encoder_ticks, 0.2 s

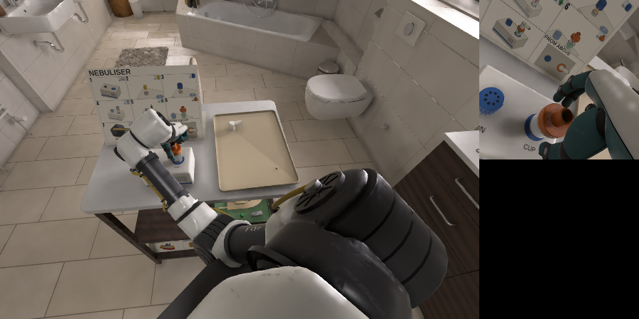R joints 25 -7 91 -34 -89 41, 530 -259 145, 0 0 -100, 68 -73 0, 57, tips 15 10 125, 24 83 126, 7 83 125, -10 41 63, -22 40 57. Torso joints 455. Base. Head -47 52. Camera 43 -57 701, 42 -45 -79, -73 -68 0
2329,1963,3084,1664,1038,2515,57,15,10,125,24,83,126,7,83,125,-10,41,63,-22,40,57,455,0,0,2048,1513,2639

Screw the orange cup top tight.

2292,2029,3180,1885,1070,2249,57,15,11,125,24,83,126,7,83,125,-10,41,65,-22,40,58,455,0,0,2048,1514,2639
